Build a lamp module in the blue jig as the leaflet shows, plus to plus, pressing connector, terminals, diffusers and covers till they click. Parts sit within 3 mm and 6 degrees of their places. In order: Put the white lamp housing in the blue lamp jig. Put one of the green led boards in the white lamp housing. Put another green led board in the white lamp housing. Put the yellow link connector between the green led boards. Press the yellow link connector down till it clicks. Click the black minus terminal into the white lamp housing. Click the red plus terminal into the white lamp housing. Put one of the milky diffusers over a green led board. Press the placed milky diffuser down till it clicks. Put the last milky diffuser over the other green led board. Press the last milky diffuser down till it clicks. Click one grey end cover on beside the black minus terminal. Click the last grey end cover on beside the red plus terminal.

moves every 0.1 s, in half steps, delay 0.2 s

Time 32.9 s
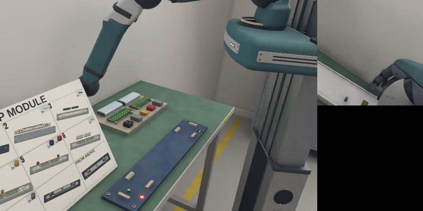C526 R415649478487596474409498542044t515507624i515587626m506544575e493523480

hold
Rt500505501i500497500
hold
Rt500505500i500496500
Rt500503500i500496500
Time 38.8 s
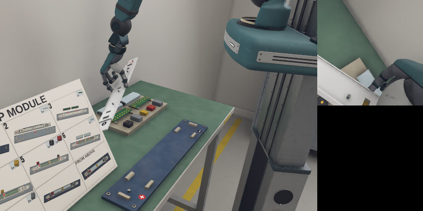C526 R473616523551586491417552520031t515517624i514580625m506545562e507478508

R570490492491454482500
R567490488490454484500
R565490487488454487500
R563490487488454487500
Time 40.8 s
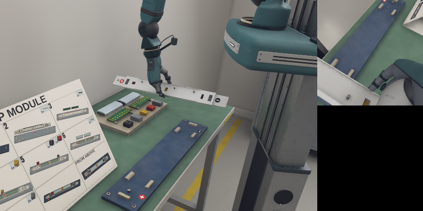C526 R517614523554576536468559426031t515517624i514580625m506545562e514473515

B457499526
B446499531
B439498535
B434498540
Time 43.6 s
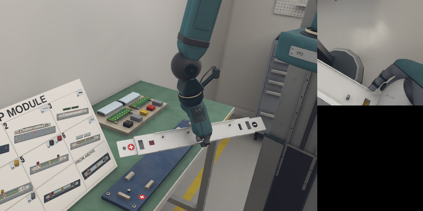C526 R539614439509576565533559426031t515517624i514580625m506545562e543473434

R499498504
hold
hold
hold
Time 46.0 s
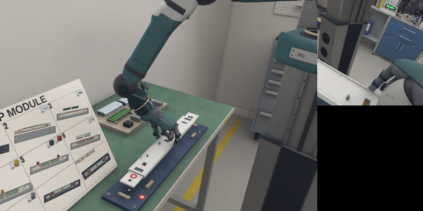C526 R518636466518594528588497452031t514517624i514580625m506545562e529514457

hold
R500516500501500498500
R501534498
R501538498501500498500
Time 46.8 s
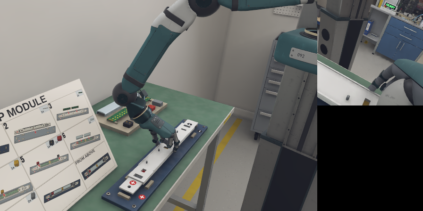C526 R518643465519594528588497452031t514517624i514580625m506545562e530521457

hold
hold
R500502500
R500506500
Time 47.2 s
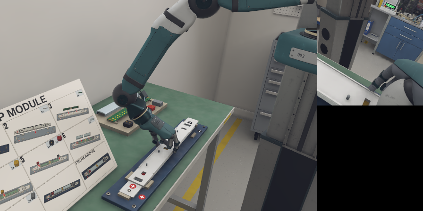C526 R518644465519594528588497452031t515517624i514580625m506545562e530522457

R500508500
R500508500
R500508500
R500508500
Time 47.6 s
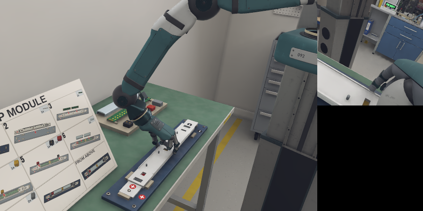C526 R518645465519594528588497452031t514517624i514580625m506545562e530523457

R500508500
R500508500
hold
hold
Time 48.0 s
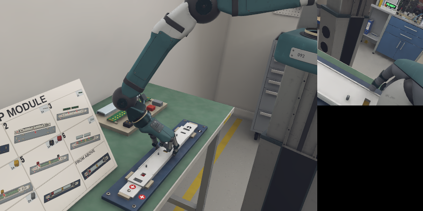C526 R518647465519594528588497452031t514517624i514580625m506545562e530525457

hold
Rt500508499i501491499
Rt499500500i500499500
Rt500498500i500502500
Rt500496500i500504500
Rt500493500i500505500m500499503
Rt501494500m500499507
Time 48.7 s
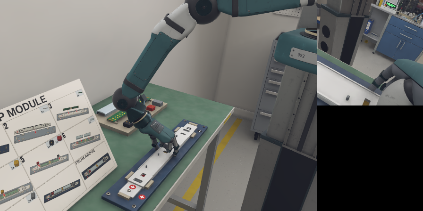C526 R518647465519594528588497452034t514515624i514582625m506545562e531526457

Ri501500500m500498507
Rm500499507
R500496500t500497500i500501500m500500505
R500488500i500502500
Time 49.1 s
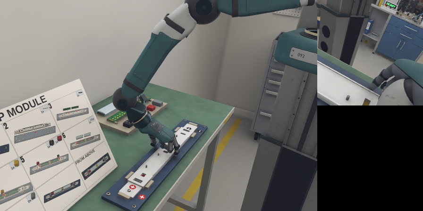C526 R518647465519594528588497452040t515509624i515585625m506543569e531526457

R500476500m500501502
R500462500
R500454500
R500456500
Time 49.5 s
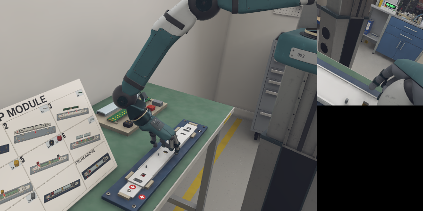C526 R518643465519594528588497452044t515506624i515587625m506544574e530521457

R500468500
R500482500
hold
hold
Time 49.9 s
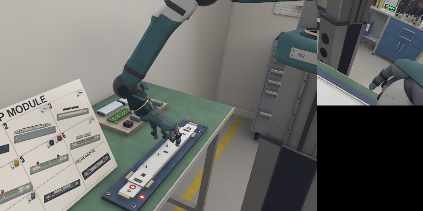C526 R518636465518594528588497452044t515506624i515587625m506544574e529514457

hold
Ri500502500
Rt500496500i500506500
Rt500489500i500512500
Rt500484499i500515498
Rt500486498i500512498
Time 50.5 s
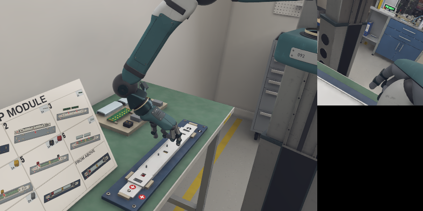C526 R518636465519594528588497452048t515504624i515591626m506544574e529514457

hold
hold
hold
hold
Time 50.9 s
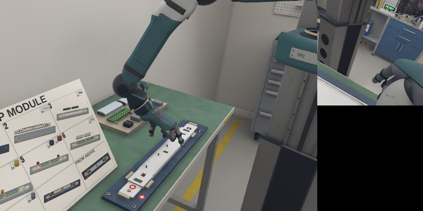C526 R518636465519594528588497452071t515489623i515606624m506544574e529514457

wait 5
R495500511509512504500t500515502i500490502
R486500522520526510500t500518498i500489502
R480498535528538515500t500516495i500487500
R474496540532546521500t500512488i500489493
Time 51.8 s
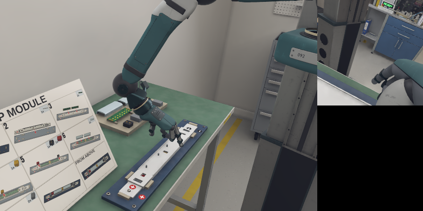C526 R517636467519593531585501447061t515495624i515600625m506544574e529514457

R470496542534552522500t501511485i500489488
R468498541532554521500t501511489i501488484
R469500539529554521500t500506494i501490489
R468500538528554523500t500503498i501497494
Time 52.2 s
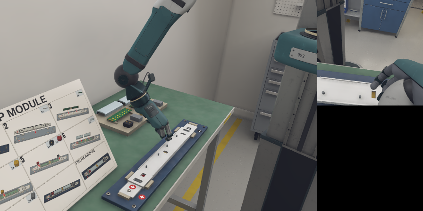C526 R512635475520587545561525425034t516514610i515583616m506544574e530511462

R465498539527554524500t500501499i500498498
R465498539525556523500i500499499
R465500539523556524500
R465500539521556525500i500499500
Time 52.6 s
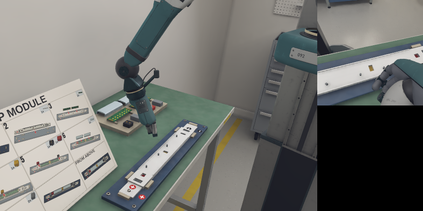C526 R505635484526581553524548416026t516518607i516576608m506544574e531508467

R463500538519558526500
R464500536516558526500
R465500539516558526500
R465500539513558527500
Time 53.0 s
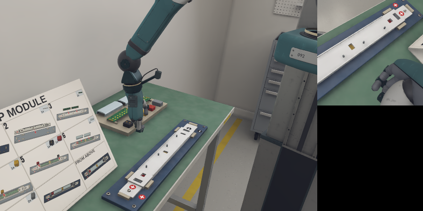C526 R498635491535578552480561423025t516519607i516575607m506544574e533506472

R465500539510558527500
R465502539509558529500
R468502538508558530500
R468502538505558531500
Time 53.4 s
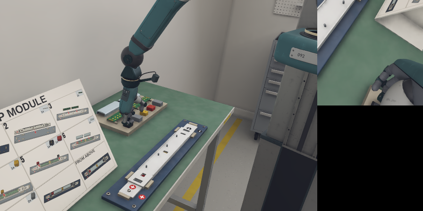C526 R491635499540581543441559445025t516519606i516575607m506544574e534505477

R466502540502556531500
R468504541501556533500
R471504541498556533500
R472504542496556534500
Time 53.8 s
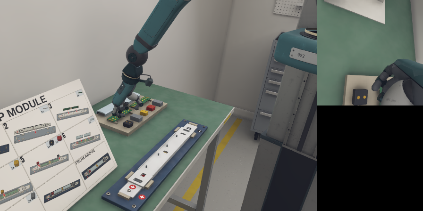C526 R484636507537588529413544477025t516519606i516575607m506544574e536504481

R472506542494554535500
R474506543492554536500
R475506541492554536500
R477508543490550535500
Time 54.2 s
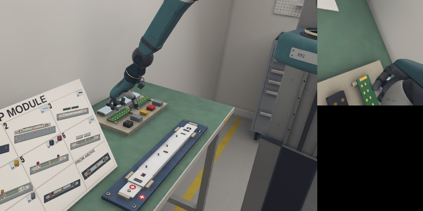C526 R477637515524596514403522514025t516519606i516575607m506544574e537506485

R483508537491540530500
R489506526494528523500
R495504514496516512500
hold
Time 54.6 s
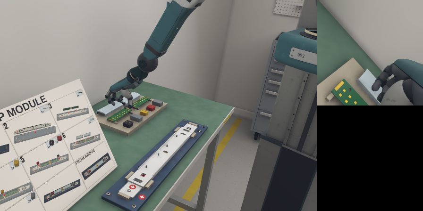C526 R472638522504600502410503544025t516519606i516575607m506544574e539510489

hold
hold
hold
R501520498
R504540498
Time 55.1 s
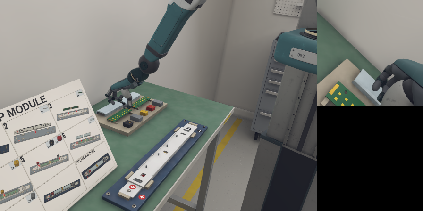C526 R472639523501600500412500548025t516519606i516575607m506544574e540511490

R504544498
R502532501502500501500
R500520500
R504514498
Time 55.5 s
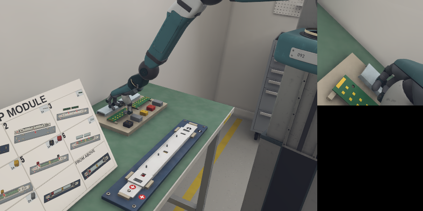C526 R472645523501600500412501547025t516519606i516575607m506544574e540517490

R504508498
R504506498
R504504498
R504504498
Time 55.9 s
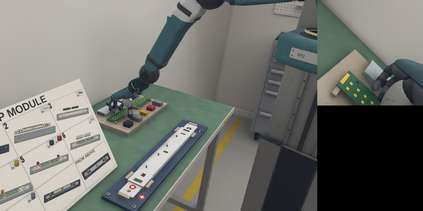C526 R473648523500600501412500547025t516519606i516575607m506544574e540520490

hold
hold
Rt501504500i501495500
hold
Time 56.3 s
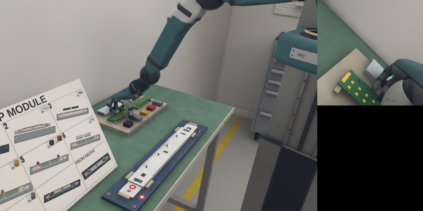C526 R473649522500600501412500547025t516519606i516575607m506544574e540521490

Ri501495500
Rt500502500i500495500
Ri500495500
Rt500500499i500498499
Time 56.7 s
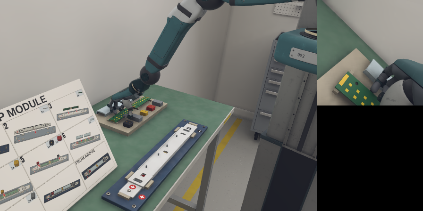C526 R473649523500600501412500547019t517523607i517569607m506544574e540521490

Rt500506498i501495498m500500498
Rt501510497i502491496m500500497
Rt501511496i502490495m500500497
Rt501513496i502488495m500500497
Ri502487495m500500497
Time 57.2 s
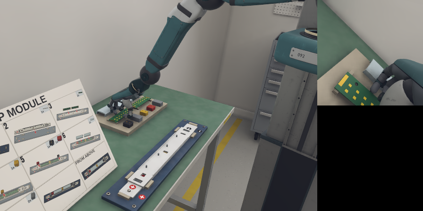C526 R473649523500600501412500547019t517523607i517569608m506544572e540521490

Rm500500497
Rm500500497
hold
R500494500m500500497
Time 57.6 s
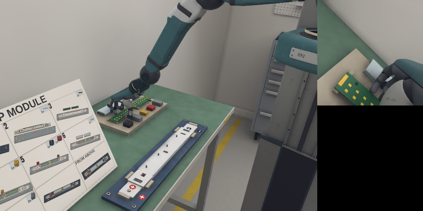C526 R473649523500600501412500547019t517523607i518569608m506544568e540521490

R500486500
R498474499m500500497
R502466497
R520456482
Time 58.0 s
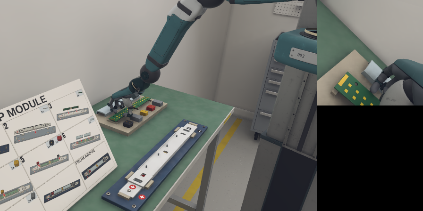C526 R473647523500600501412500547019t517523607i518568608m506544565e540519490

R542454466497500500500m500501499
R562468448
R577488437497502500500
R586500431496502502500
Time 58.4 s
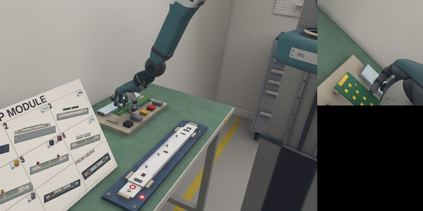C526 R479638518500600500412499548019t517523608i518568608m506545563e539508490

R586504431
R585506430497500500500
R585504430497498500500
R585504430497498500500
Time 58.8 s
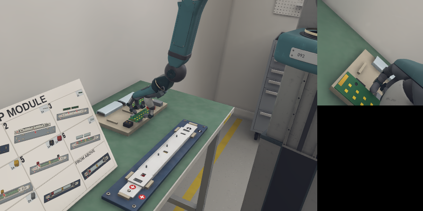C526 R496638504498600498412499548019t517523608i518568608m506545563e539500487

R585504430497498500500
R583506429494498501500
R581504432
R566504446497498500500
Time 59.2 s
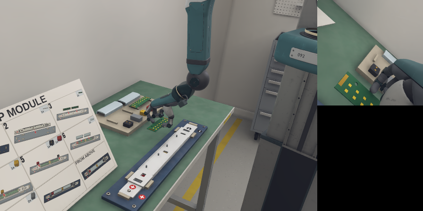C526 R513639490497600496412499547019t517523608i518568608m506545563e538498484

R546502459497498500500
R524502477
hold
hold
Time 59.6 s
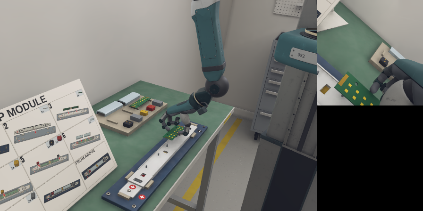C526 R525639480496600494411499546019t517523608i518568608m506545563e536501481

R500500500
B501500500
B510500500
B525500500
B539500502
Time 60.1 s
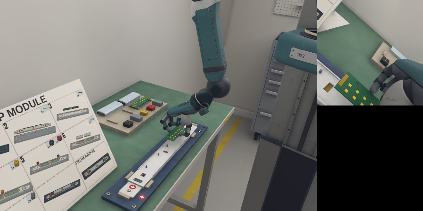C526 R526639480496600494411500546019t517523608i518568608m506545563e536501481

B545500504
B540500503
B527500502
hold
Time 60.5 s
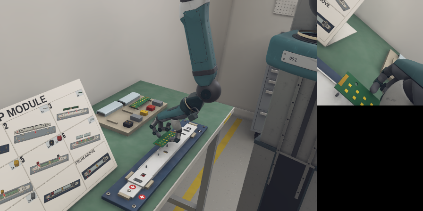C526 R515640468497600494411500546019t517523608i518568608m506545563e527501471

hold
hold
hold
hold
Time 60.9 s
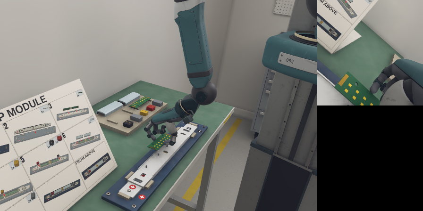C526 R512639464496600494411500546019t517523608i518568608m506545563e522501465

hold
hold
hold
hold
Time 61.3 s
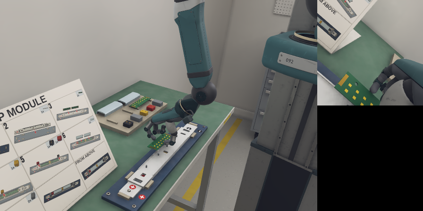C526 R512639464496600494411500546019t517523608i518568608m506545563e522501465

R512504514504500498500
R529508531507502497500
R544512549509504494500
R551514559511504491500
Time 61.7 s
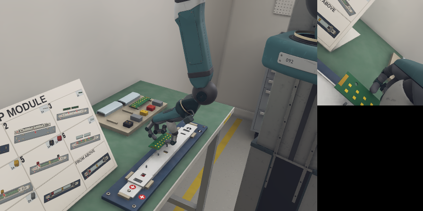C526 R514640466497600496411500546019t517523608i518568608m506545563e523502466

R549514555511502491500
R540514544509502494500
R525518527505502496500
R510520514
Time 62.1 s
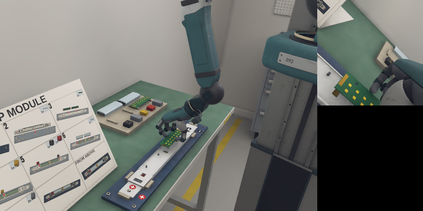C526 R524643477502600503412501548019t517523608i518568608m506545563e528505477

R502514504
hold
R502500501
hold
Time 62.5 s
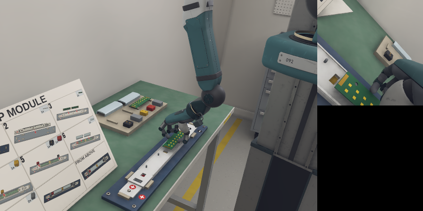C526 R526646479504600504413501549019t517523608i518568608m506545563e530508480

hold
R500504500500502500500
R502506501499504502500
R502508501
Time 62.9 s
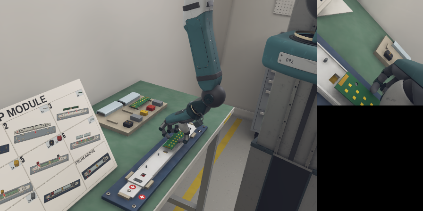C526 R526646480504600504413501549019t517523608i518568608m506545563e530508481

R500508500
R500508500
R500508500
hold
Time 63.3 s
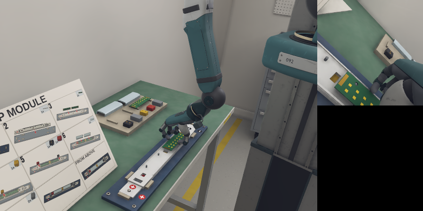C526 R526648480503600503414501550019t517523608i518568608m506545563e530510481

hold
hold
Rt500507498i501494498
Rt499500500i500499500
Rt500498500i500502500
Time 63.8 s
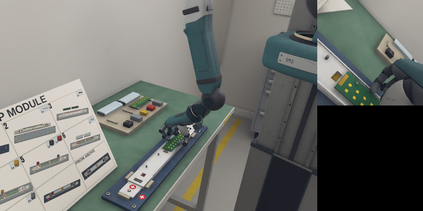C526 R526649480503600504414501550019t517523608i518568608m506545563e530511481

Rt500495500i500505500
Rt500495500i499507500m500500501
Rt500498499i499505499m500499505
Rm500499505
